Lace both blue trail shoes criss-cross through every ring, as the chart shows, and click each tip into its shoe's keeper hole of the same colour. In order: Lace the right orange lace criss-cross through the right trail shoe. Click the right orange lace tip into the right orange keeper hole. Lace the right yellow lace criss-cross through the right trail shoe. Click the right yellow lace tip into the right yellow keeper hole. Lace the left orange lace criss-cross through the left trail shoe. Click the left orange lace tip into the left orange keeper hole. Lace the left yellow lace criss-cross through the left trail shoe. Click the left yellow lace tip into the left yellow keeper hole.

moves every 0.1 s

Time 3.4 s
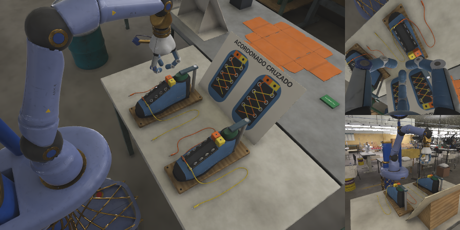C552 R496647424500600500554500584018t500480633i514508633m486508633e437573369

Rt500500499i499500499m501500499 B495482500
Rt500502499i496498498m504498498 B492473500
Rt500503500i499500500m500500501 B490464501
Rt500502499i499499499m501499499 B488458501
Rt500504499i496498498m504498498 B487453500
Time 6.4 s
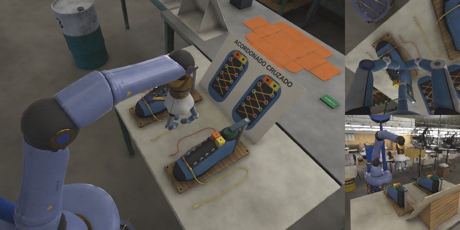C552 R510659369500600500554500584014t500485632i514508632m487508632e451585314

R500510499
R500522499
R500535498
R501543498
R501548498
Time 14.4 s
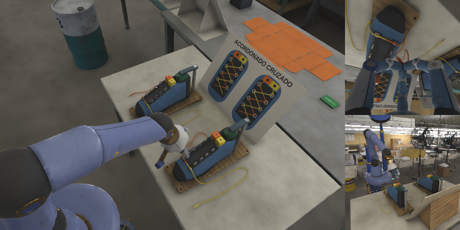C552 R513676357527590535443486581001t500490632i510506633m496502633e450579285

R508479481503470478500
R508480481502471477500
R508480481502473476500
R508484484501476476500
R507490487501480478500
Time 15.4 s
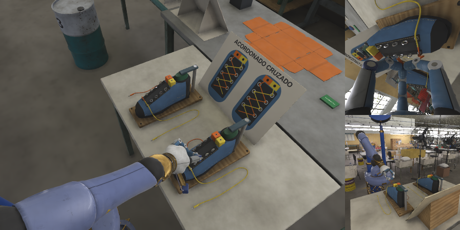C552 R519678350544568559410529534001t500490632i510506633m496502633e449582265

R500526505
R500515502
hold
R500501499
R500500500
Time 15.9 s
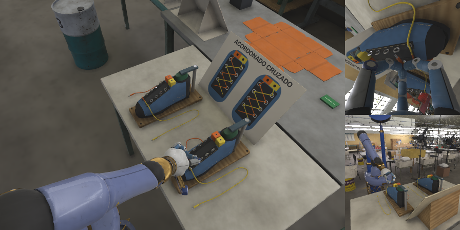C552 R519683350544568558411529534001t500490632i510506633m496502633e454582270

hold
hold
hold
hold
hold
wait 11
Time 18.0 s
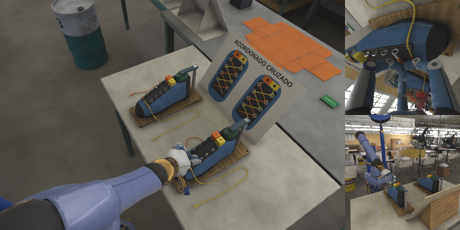C552 R519685351541568561409527531001t500490632i510506632m496502633e458585268

R500503501
R501502500
R502501499
R502500498
R503500497
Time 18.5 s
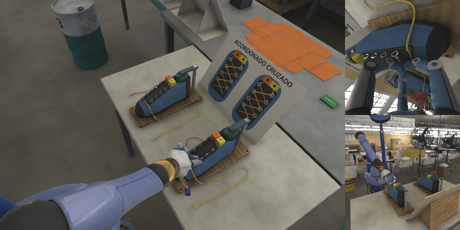C552 R520686351541568561409527531001t500490632i510506632m496502633e459585267

R503500497
R504500497
R504500497
R504500497
R503499497
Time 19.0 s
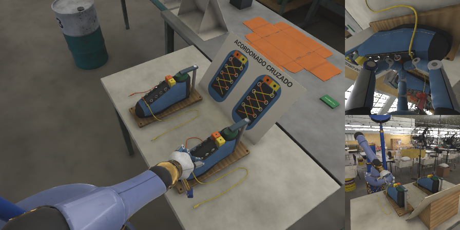C552 R522686349541568561409527531001t500490632i510506632m496502633e460586265

R503498498
R503498498
R503498497
R502499497t500502499i497498498m503498498
R502499498
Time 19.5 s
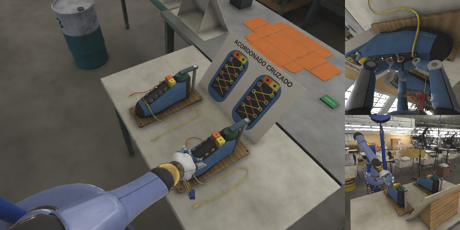C552 R523685348541568561409527531001t500490633i510506633m496502633e460587263

hold
Rt500503498m504498497
R500500499i496497497
Rm505497496
R500500500
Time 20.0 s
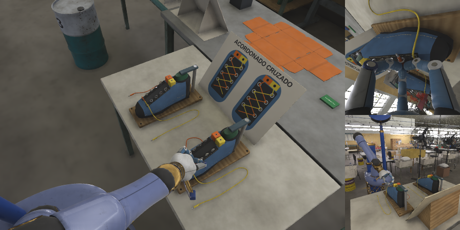C552 R523685348541568561409527531001t500490633i510506633m496502633e460587263

hold
hold
hold
R500499500
hold
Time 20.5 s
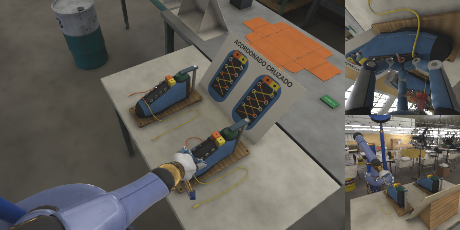C552 R523685348541568561409527531001t500490633i510506633m496502633e460587263

R500498500
R500498500
R500498500
R500498499
hold
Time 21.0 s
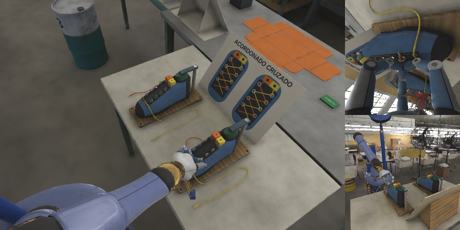C552 R523685348541568561409527531001t500490633i510507633m496502633e460587262

hold
hold
Rm502499498
Rt500501500i498498499m498501499
Rt500501500m496503499
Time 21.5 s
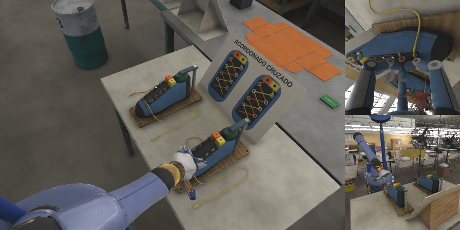C552 R523684348541568561409527531002t500490633i510507633m495503633e460587262

Rt500500501m496503500
Rt500500499m496502500
Rt500497499i502500499m496502500
Rt500496500i503502500m496502500
hold
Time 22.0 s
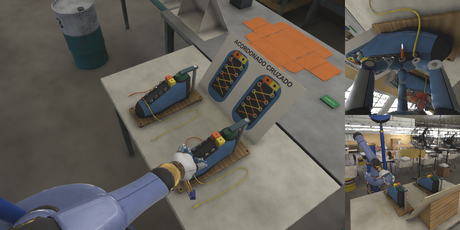C552 R523684348541568561409527531009t500487632i510506632m489507632e460587262

hold
hold
hold
hold
hold
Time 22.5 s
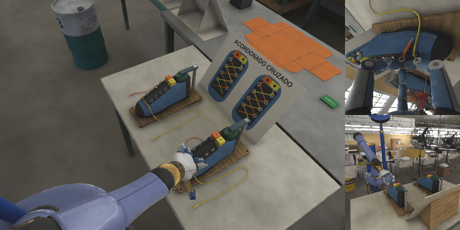C552 R523684348541568561409527531011t500487633i511507633m488507632e460587262

hold
hold
hold
R498494499
R495489497500499501500t500499500i501500500
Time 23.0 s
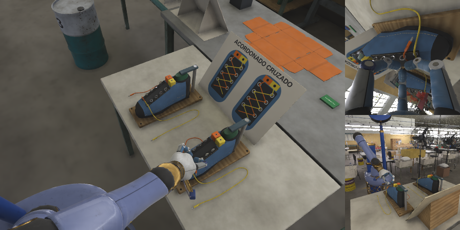C552 R523683348541568561409527531011t500487633i511507633m488507632e459587262

R495487493502493504500
R499488489504487507500
R506491485507481509500e533577418
R508496485510476510500e539598427
R510501484514473512500e539609447
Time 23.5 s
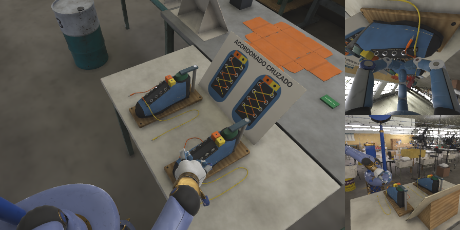C552 R523678341511564576401512505012t500486633i512507633m488507632e469614231

R512505484519471515500
R513508486523471517500
R511510489523476516500
R507509493518484512500
R503505497510491506500e510547512
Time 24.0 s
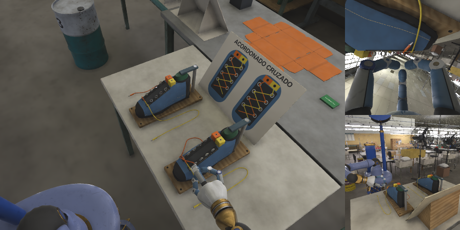C552 R527681335467533589406494467012t500486633i512507633m488507632e484660227

Re504530507
hold
hold
R498509498497504504500
R497518497494508507500
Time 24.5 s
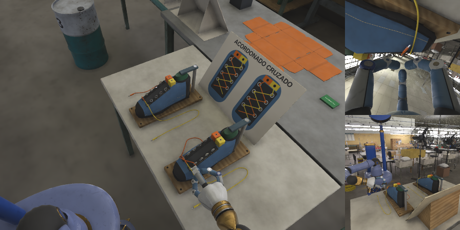C552 R527683335467532589405490469012t500486633i512507633m488507632e485668228

R496522499493510507500
R496522503493510506500
R496517508495506504500
R498509512
R499504513
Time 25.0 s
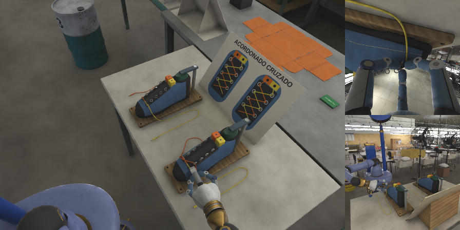C552 R526692338474537589404481480012t500486633i512507633m488507632e482667226

R498501510
R498500506
hold
Ri501502503
Rt500503500i499501502m502499500
Rt500505500i497500502m504498500
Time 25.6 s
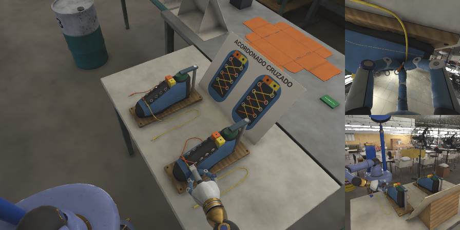C552 R525692340475538589404481481011t500486633i512505631m488507632e483667226

Rt500505500
Rt500499500i497500502m499500500
Rt500502499i500500501m502498498
Rt500504497i497499498m505496496
Rt500505497i497498498m506496496
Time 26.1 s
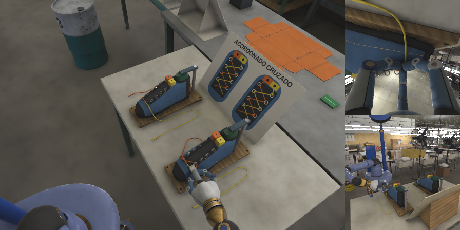C552 R525692340475537589404481481006t500489632i509505630m491506632e483667226

Rt500505497i496498498m506495496
Rt500506497i496497498
Ri495497498
hold
hold
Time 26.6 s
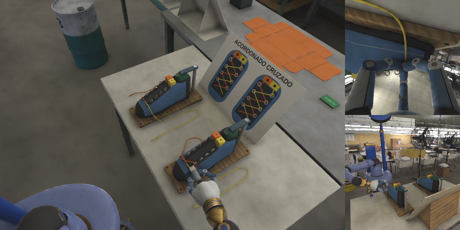C552 R525692340475537589404481481004t500489632i509505630m494506631e483667226

R502499498
R505497493
R507492489
R508487487
R509477485
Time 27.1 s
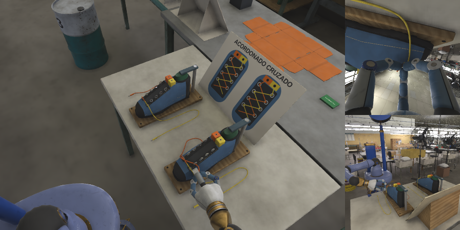C552 R528689336474537589404481480003t500489633i508505631m495506631e483665226

R510467483500501501500
R510459482498502501500
R509455484495504502500
R507447486491509504500
R504439487488514506500
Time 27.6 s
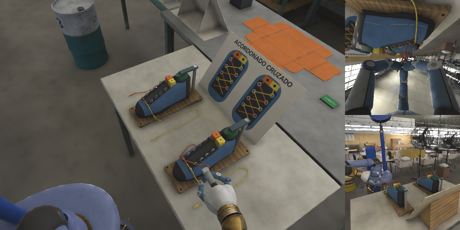C552 R533667327480543588403477489003t500489633i508505631m495506631e480649224

R502433487486517506500
R502432488486518506500
R503432489487520506500
R503432489489521506500
R502431488491522504500
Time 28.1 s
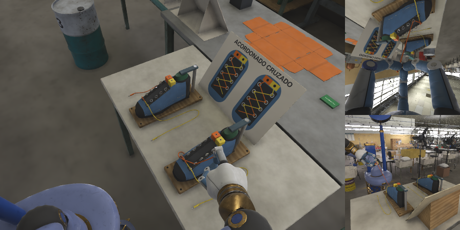C552 R535633321502562578410468528003t500489633i508505631m495506631e466614229

R503431488492522504500
R503433488493522503500
R503433489494523502500
R502432488495524501500
R502433489497524500500
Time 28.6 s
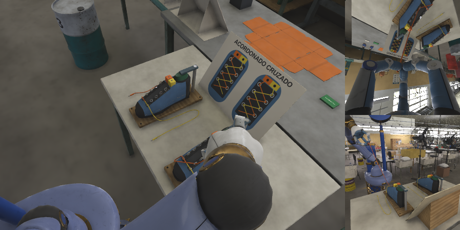C552 R536597314529572563431470566003t500489633i508505631m495506631e452591246

R503437489498523499500
R504441490499521499500
R503455492500517498500
R503469494500512498500
R502484496500506499500
